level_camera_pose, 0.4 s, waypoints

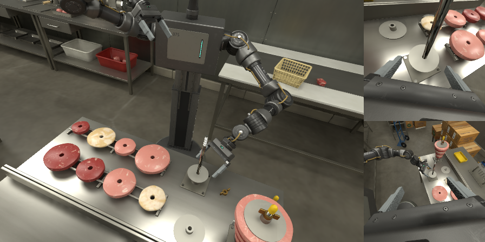R -61 280 818, 60 64 -49, -51 -17 -84, 110. L 175 741 551, -65 64 -41, -54 0 84, 110. Base. Camera 841, 6 66 75, 100 -9 0
R485570454560564451449483416110 L544685388435564459446500584110 B500500500

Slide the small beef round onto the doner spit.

R457596444529579446422487439110 L548682392435564459447500585110
